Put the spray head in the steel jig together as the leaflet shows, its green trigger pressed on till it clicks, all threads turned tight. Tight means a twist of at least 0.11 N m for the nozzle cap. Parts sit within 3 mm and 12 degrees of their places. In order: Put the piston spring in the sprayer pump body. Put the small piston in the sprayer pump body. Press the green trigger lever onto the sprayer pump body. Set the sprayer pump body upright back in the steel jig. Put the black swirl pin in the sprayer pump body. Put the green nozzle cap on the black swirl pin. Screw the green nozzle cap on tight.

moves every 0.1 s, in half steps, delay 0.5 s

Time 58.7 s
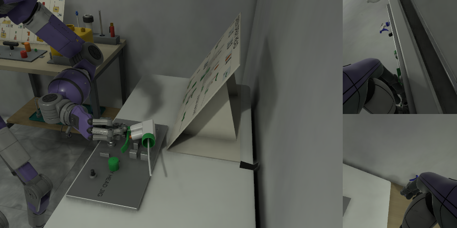C534 R428523338500600500586500450096t515488623i521606624m504606625r487607622e354522324 L470617404598512513485525596011t515469625i524444626m506442625r490460566e426607495

Lt499509504i501497502m500498502r500500504
Lt499504503i501501501m500501502
Lt499512502i501491501m500489501
Lt500514501i501483500m500484500
Lt500515500i500480500m500483500
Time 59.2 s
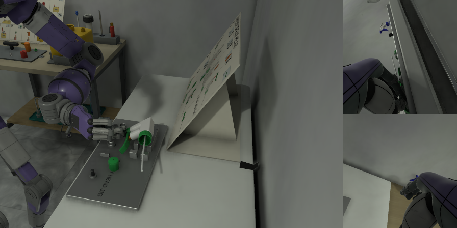C534 R428523338500600500586500450096t515488623i521606624m504606625r487607622e354522324 L470617404598512513485525596000t516454620i523448624m506449623r490460562e426607495

Li500489500
Li499497500
Li500501500
hold
Li500501500
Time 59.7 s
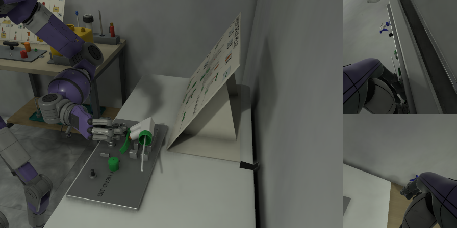C534 R428523338500600500586500450096t515488623i521606624m504606625r487607622e354522324 L470617404598512513485525596012t515467624i524439625m506440625r490460566e426607495

hold
hold
L492496499t500506500i500494500m500494500
L483494497t500512500i500489500m500488500
L481490497t500516500i500484500m500484500
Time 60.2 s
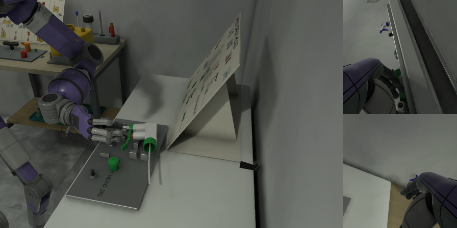C534 R428523338500600500586500450096t515488623i521606624m504606625r487607622e354522324 L470617404598512513485525596032t515476624i524429625m506430625r490460566e426607495

L487488496501502504500t500518500i500483500m500483500
L495484495504504512500t500518500i500483500m500483500
L501482496505506517500t500518500i500484500m500483500
L503478495505506521500t500513499i500488499m500486500
L507476495506508525500i500493499
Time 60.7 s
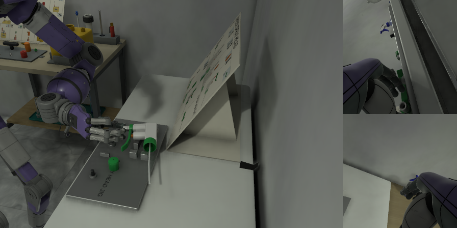C534 R428523338500600500586500450096t515488623i521606624m504606625r487607622e354522324 L469617403598512512485525596043t515482624i524424625m506424625r490460566e425607495

L511478492508508525500
L515478492508508525500t500501500
L517484491506508523500e532468497
L517486491506508523500
L519488491505506521500
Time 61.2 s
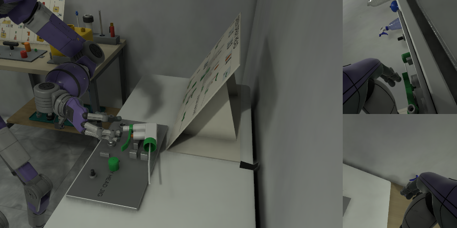C534 R428523338500600500586500450096t515488623i521606624m504606625r487607622e354522324 L467613402597523510486521597096t515510624i524397625m506397626r490460566e427605495

L521490491505506519500
L523494490505506519500
L523496490505506517500
L523496490505506517500
L523496492505506517500
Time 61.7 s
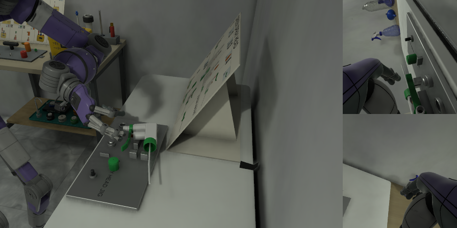C534 R428523338500600500586500450096t515488623i521606624m504606625r487607622e354522324 L471609400591542505489512599096t515512623i524396625m506394626r490460566e435598495

L521496493505504515500
L517496493504504513500
L511496494
hold
hold
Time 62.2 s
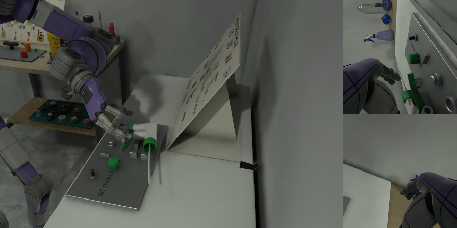C534 R428523338500600500586500450096t515488623i521606624m504606625r487607622e354522324 L476608397583556503493505600096t515512623i524396625m506394626r490460566e440592493

L500500500
L502502500
L511508502498500502500
L521516505499502504500
L527520504
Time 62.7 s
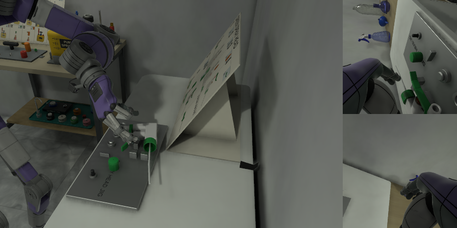C534 R428523338500600500586500450096t515488623i521606624m504606625r487607622e354522324 L479607396577564502496502600096t515512623i524396625m506394626r490460566e442588492

L527522502
L522520498
L518516499
L514512500
L508508501
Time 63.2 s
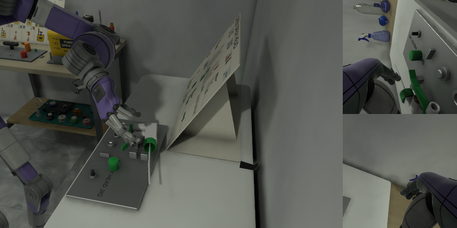C534 R428523338500600500586500450096t515488623i521606624m504606625r487607622e354522324 L481609396576565501496503600096t515512623i524396625m506394626r490460566e442588493

hold
L502502500
Lt500496502i500503501m500503500
L500500500t500490502i500508501m500508500
Lt500492501i500510500m500511499
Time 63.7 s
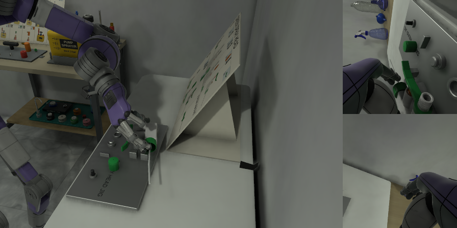C534 R428523338500600500586500450096t515488623i521606624m504606625r487607622e354522324 L486613396576565501496503600096t515512623i524396625m506394626r490460566e442589493

Lt500499501i500503500m500500499
Lt500495502i499500500m500498500r500500499
Lt501487503i500499501m500501501r500500497
Lt501484503i500504501m500505501
Lt501486503r500500497
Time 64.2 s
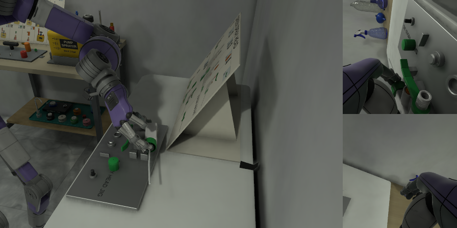C534 R428523338500600500586500450096t515488623i521606624m504606625r487607622e354522324 L487614396576565501496503600096t515509624i524399626m506397626r490460566e442589493

Lt500486502i499508501m500506500r500500497
Lr500500497
Lm500505500r500500497
L500498498498500502500i500505501r500500497
L502490498499500506500
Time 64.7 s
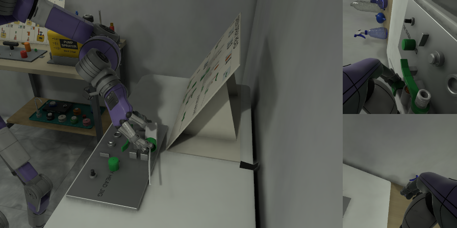C534 R428522338500600500586500450096t515488623i521606624m504606625r487607622e354522324 L487614397576565501496503600091t515506625i524399626m506401626r490460564e442589493

L503480495500500512500t501487502r500499498
L504480497499498516500
L504486497500496522500
L506490499499496529500r500499499
L508488497499494533500
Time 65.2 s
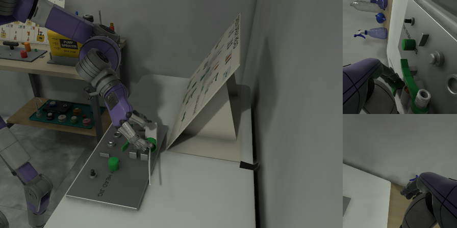C534 R428523338500600500586500450096t515488623i521606624m504606625r487607622e354522324 L487614397576565501496503600089t514505625i523402626m506401626r490460559e442589493

L508488497499494533500
L506488497499494531500i499507502r499499499
L506490499498496523500
L504492497499498516500
hold
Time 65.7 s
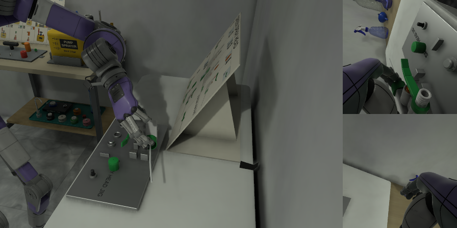C534 R428523338500600500586500450096t515488623i521606624m504606625r487607622e354522324 L488611396564577502494503600089t515505625i524401626m506401625r490459557e445585491

hold
hold
L501500492499496506500
L501498482496492515500
L499496470492486524500e507494466
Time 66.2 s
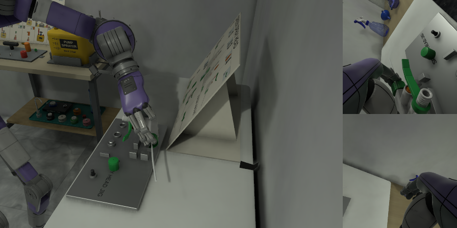C534 R428523338500600500586500450096t515488623i521606624m504606625r487607622e354522324 L489608395544590503489502599089t515504625i524400626m506401625r489457556e447581487

L498494462490484528500
L497496458489482530500
L499494456489482532500t499489502i500509502
L499496458489480534500
L499494458489480534500
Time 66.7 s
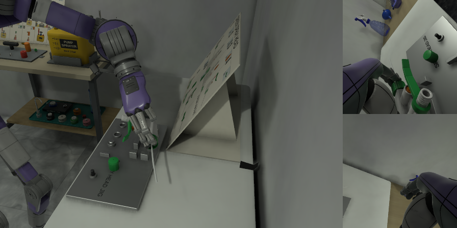C534 R428523338500600500586500450096t515488623i521606624m504606625r487607622e354522324 L488608393539592503486502599089t515504625i524400626m506401625r489457556e448581485

L499496458489482532500
L499496458489482530500
L498498460487480532500t502487502i499508501
L498500462487480532500
L498502464487480532500
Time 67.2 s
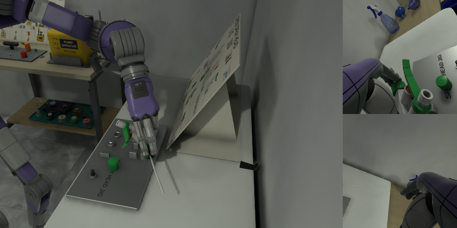C534 R428523338500600500586500450096t515488623i521606624m504606625r487607622e354522324 L487607383512599498470505595090t514505625i524400626m506401625r489457556e448580473

L496502464485482531500
L495506466482482529500
L493510469480482528500
L493512471480480528500
L494512473478480528500
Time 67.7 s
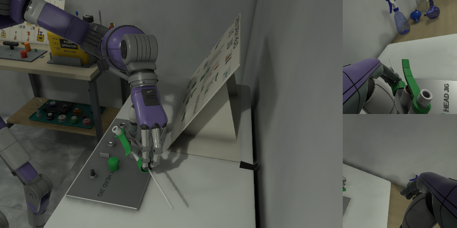C534 R428523338500600500586500450096t515488623i521606624m504606625r487607622e354522324 L486607372483598487453503588089t515505625i524401626m506401625r489457556e447579462

L495512479480482524500
L495516485483486521500
L496518488486490516500t500489502
L496522490490494512500
L499526496493498507500
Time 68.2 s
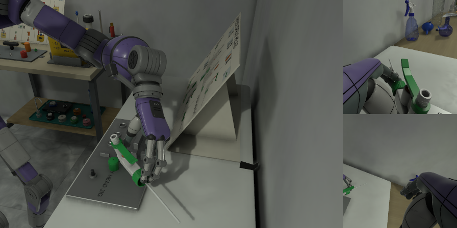C534 R428523338500600500586500450096t515488623i521606624m504606625r487607622e354522324 L483608362462587468438502579089t515505625i524401626m506401625r489457556e444583456

L502530500495500505500t500487501i499508501m501508500
L502520502
L500508500
L498500500500500500500
hold
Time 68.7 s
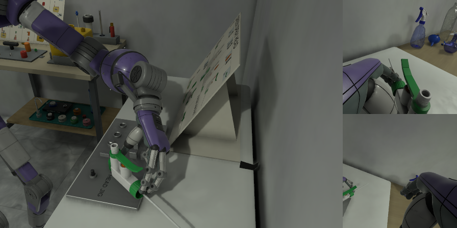C534 R428523338500600500586500450096t515488623i521606624m504606625r487607622e354522324 L482612358452574452430501571089t515505625i524402626m506401625r489457556e441588455

L500502500
L500504500502500500500
L500506498506500499500
L500508498
L500508500
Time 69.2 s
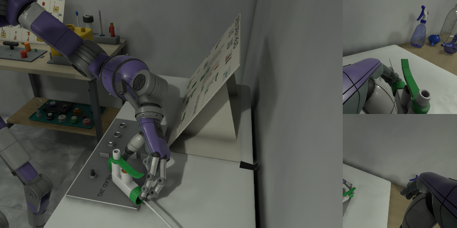C534 R428523338500600500586500450096t515488623i521606624m504606625r487607622e354522324 L482616357451571450430501571087t515505624i524403626m507402625r489457556e440590454

hold
L500502502
Lm500506500
hold
hold
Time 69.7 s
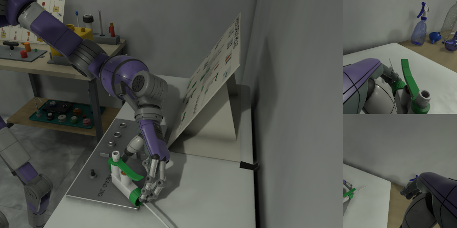C534 R428523338500600500586500450096t515488623i521606624m504606625r487607622e354522324 L482617357451573452430499571088t515505624i524402626m507402625r489457556e440589454

Lt501473502i499514502m500512500r501500501
L500502500m500513500r500500501
Lt500491501i500505501m500504500
Lt500502500i500499500m500499500r499500499
Lt500502500i500499500m500498500r500500499
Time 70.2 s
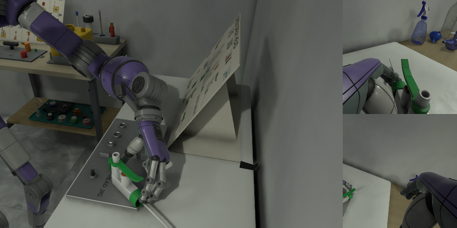C534 R428523338500600500586500450096t515488623i521606624m504606625r487607622e354522324 L482618358451573452429499571088t515505624i524402626m507402625r489457556e440590454

Lt500503500i500497500m500498500
Lt500502500i500497500m500498500
Lt500505499i500495499m500495500r500501502
Lt501505499m500495500r500501505
Lt501503499i500497499r500501505
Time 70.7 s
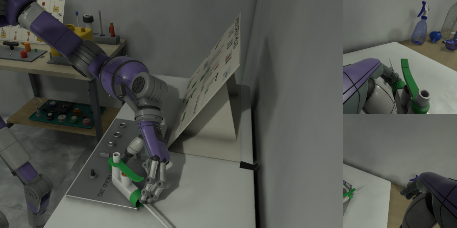C534 R428523338500600500586500450096t515488623i521606624m504606625r487607622e354522324 L482618358451573452429499571089t514505624i524402626m507401625r489457556e440590454

Lr501501506
Lr501501505
Lr500501504
hold
Lr500500501
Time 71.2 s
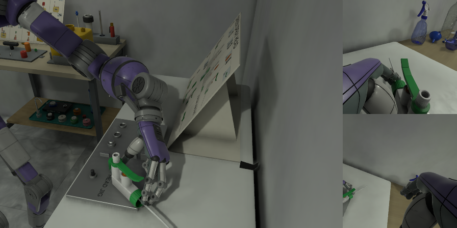C534 R428523338500600500586500450096t515488623i521606624m504606625r487607622e354522324 L482618358451573452429499571096t514511623i524396625m507396625r489458557e440590454

Lr500500501
L502500500
L505494503
L507488507
L510484511
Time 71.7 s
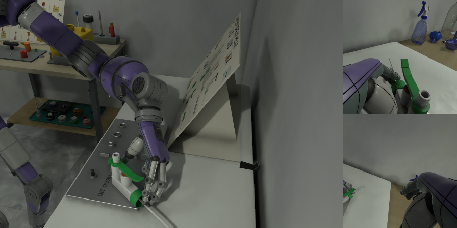C534 R428523338500600500586500450096t515488623i521606624m504606625r487607622e354522324 L482618358451573452429499571096t515513623i524394624m507394625r490460565e440590454

L512480512
L514474514502498502500
L515470516504494501500
L513464516508486499500
L508460515514478498500t500495502i500503501m500503500e515484528
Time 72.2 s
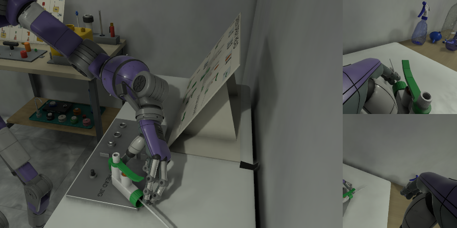C534 R428523338500600500586500450096t515488623i521606624m504606625r487607622e354522324 L483617358451573452429499571096t515513623i524394624m507394625r490460566e440589454

L504454513518472497500t500489502i500508501m500509500
L504450512520470497500t500486501i500511501m500512500
L499458508520468499500t500489500i500511500m500512500
L495464505520468499500t500491499i500510499m500512500
L490472504520468499500t500489500i500511500m500512500
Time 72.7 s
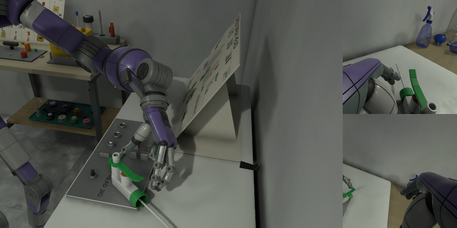C534 R428523338500600500586500450096t515488623i521606624m504606625r487607622e354522324 L486610362453574452426497567096t515513623i524394624m507394625r490460566e442587457

L490476500520468497500t500486500i500512500m500512500
L488480498520468497500t500487500i500512500m500512500
L485484496522468498500t500499500i500504500m500504500
L483486497522468498500t500490499i499506500m500506499r500500499
L483486495522468496500t500501500i500502500m500502500r501500500
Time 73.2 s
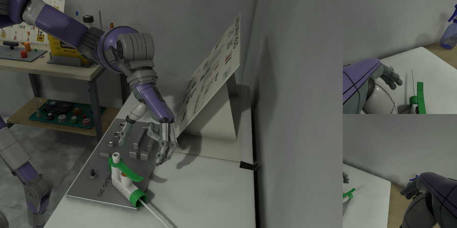C534 R428523338500600500586500450096t515488623i521606624m504606625r487607622e354522324 L487599365467583455411489544071t515496624i524410625m507410625r490460566e446581460

L483488495520468497500t500497500i500504500m500504500r500500501
L483490493520468499500t501488498i500507499m500506499r500500499
L483494493522468498500t502470491i499516496m499514495r500500497
L483496493522468496500t500497500i500502500m500502500r500500499e488460449
L483498493522468496500t499512502i500494501m500495502r500500501e488454451
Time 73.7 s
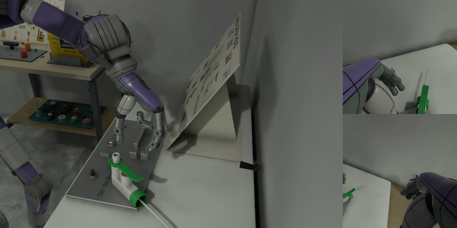C534 R428523338500600500586500450096t515488623i521606624m504606625r487607622e354522324 L485595365480590462403486517045t515484624i524423625m507423625r490460566e446576453

L485500492520468497500r500500502e481458448
L482504491520468499500
L482504489520468499500
L482506491520470497500e462462441
L485504492518474497500e463458447
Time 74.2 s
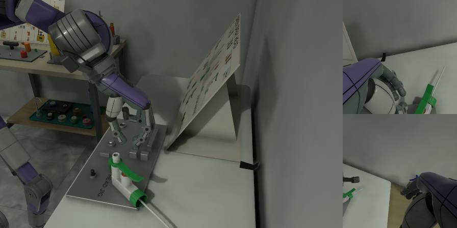C534 R428523338500600500586500450096t515488623i521606624m504606625r487607622e354522324 L480593364492597476402488483010t516461620i523437623m506436622r490460564e443569441

L489502496514478498500e465464457
L493502497510484498500e470476466
hold
L498500498
L500500500
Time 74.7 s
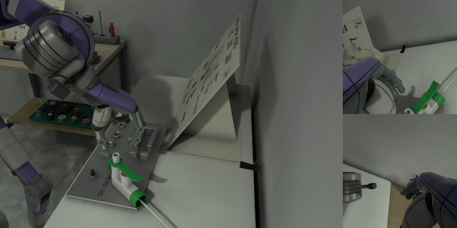C534 R428523338500600500586500450096t515488623i521606624m504606625r487607622e354522324 L476594362498600492411495455036t515479624i523428625m506428625r490460566e436560426

hold
hold
hold
L498518502
L497536505e508512509
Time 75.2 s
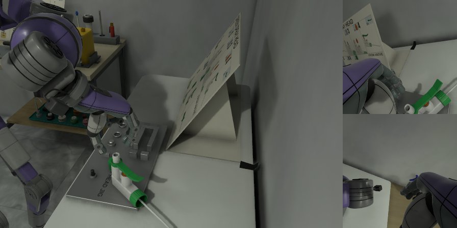C534 R428523338500600500586500450096t515488623i521606624m504606625r487607622e354522324 L474594362500600500417500444036t515479624i523428625m506428625r490460566e430554419

L497546505e508512509
L498540502e505508505
L500536500e500508502
L502526500e500504500
L500516500e500502500
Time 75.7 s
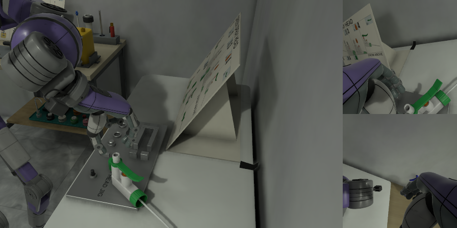C534 R428523338500600500586500450096t515488623i521606624m504606625r487607622e354522324 L474595362500600500417500445036t515479624i523428625m506428625r490460566e431555420

L500510500
L500504500
hold
hold
Lt500498500i500502500m500503500
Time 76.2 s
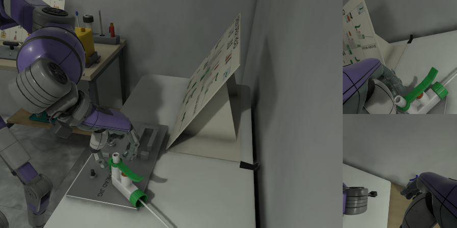C534 R428523338500600500586500450096t515488623i521606624m504606625r487607622e354522324 L474605362500600500417500445036t515479624i523428625m506428625r490460566e431557421

Lt500492500i500507500m500508500
Lt500489500i500511500m500512500
Lt500490500i500511500m500510500
Lt500492500i500504500m500505500
Lt500499499m500502499
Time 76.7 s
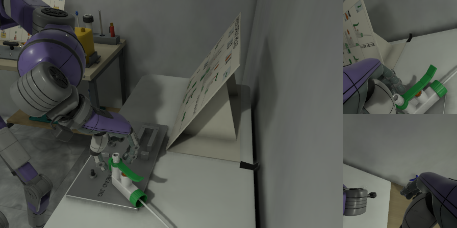C534 R428523338500600500586500450096t515488623i521606624m504606625r487607622e354522324 L474606362500600500417500445036t515479624i523428625m506428625r490460566e431558421

Lt501491497i499503498m500505497r500500498
Lt502484494i499508497m499509495r500500497
Lt502481494i499509497m499509496r500500497
Lr500500497
Lm500509497r500500497
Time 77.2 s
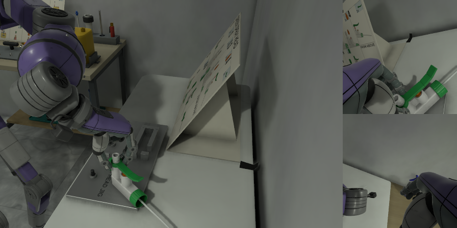C534 R428523338500600500586500450096t515488623i521606624m504606625r487607622e354522324 L474606362500600500417500445017t515471625i524438626m506438626r490460566e431557421

Lr500500497
Lr500500497
hold
L500496500r500499497
L500490500e504486499
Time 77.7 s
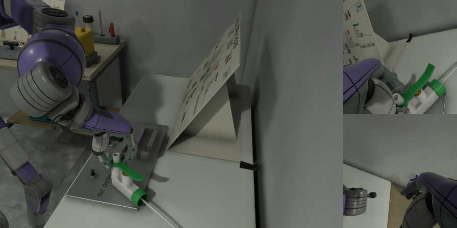C534 R428523338500600500586500450096t515488623i521606624m504606625r487607622e354522324 L474606362500600500417500445015t516469624i524438625m506439625r490460562e431557421

L500482500e506476501
L500478500t501482494r500499499
L500482500
hold
hold
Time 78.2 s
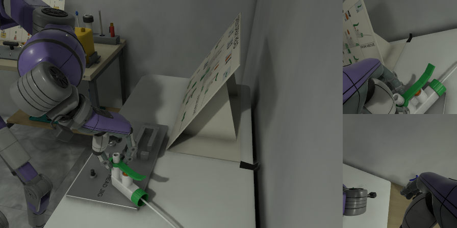C534 R428523338500600500586500450096t515488623i521606624m504606625r487607622e354522324 L474606362500600500417500445015t516469624i524438625m506439625r490459558e431557421

hold
L501480508500506500500
L505464517500514500500e535472539
L509464529500520500500e547470553
L512478535500526500500
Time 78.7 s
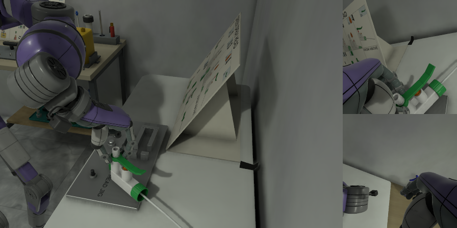C534 R428523338500600500586500450096t515488623i521606624m504606625r487607622e354522324 L474602362500600500417500445015t516469624i524438625m506439625r490458556e432554421

L513492542500530500500
L518496550500534500500
L517500554500536500500
L517500556500536502500
L517500554500536502500
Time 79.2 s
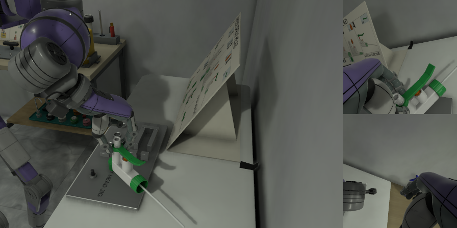C534 R428523338500600500586500450096t515488623i521606624m504606625r487607622e354522324 L475598364501600500413500450015t516469624i524438625m506439625r490458556e438550428

L519500554500536502500e526494587
L519500554500536500500
L519500554500536500500
L517502554500534502500
L517500554500534500500
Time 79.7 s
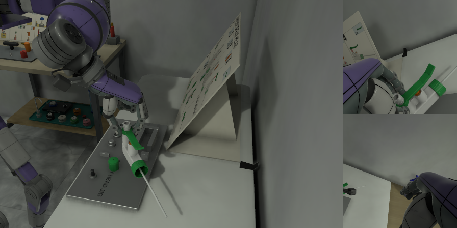C534 R428523338500600500587500450096t515488623i521606624m504606625r487607622e354522324 L479596378501600499402501480015t516469624i524438625m506439625r490458556e450550449

L517500552500534500500
L514500548500532500500
L512502539500526502500t500483494i498509497r499499500
L511506531500520500500
L510514523500514500500
